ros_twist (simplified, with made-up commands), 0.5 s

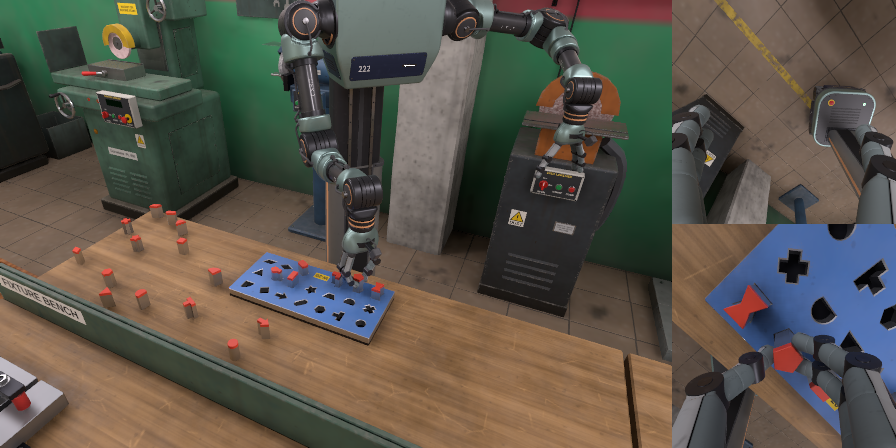R 499 -223 60, 2 -1 -100, 15 -99 2, 13, tips 0 -15 146, 12 15 147, -12 14 146. L 369 466 190, 0 0 -100, 0 -100 0, 126, tips 0 75 145, 12 -74 147, -12 -74 147. Base. Camera 1255 -548 730, -80 28 -53, 33 94 0

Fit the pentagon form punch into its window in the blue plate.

right_twist: {linear: {x: 0.000, y: 0.000, z: -0.022}, angular: {x: 0.00, y: 0.00, z: 0.00}}
right_gripper: {position: 0.005}
right_thumb: {thumb_x: 0.000, thumb_y: -0.018, thumb_z: 0.006}
right_index: {index_x: 0.000, index_y: 0.016, index_z: 0.005}
right_middle: {middle_x: 0.000, middle_y: 0.014, middle_z: 0.005}
left_twist: {linear: {x: 0.000, y: 0.000, z: 0.000}, angular: {x: 0.00, y: 0.00, z: 0.00}}
left_gripper: {position: 0.126}
left_thumb: {thumb_x: 0.000, thumb_y: 0.000, thumb_z: 0.000}
left_index: {index_x: 0.000, index_y: 0.000, index_z: 0.000}
left_middle: {middle_x: 0.000, middle_y: 0.000, middle_z: 0.000}
cmd_vel: {linear: {x: 0.000, y: 0.000}, angular: {z: 0.000}}
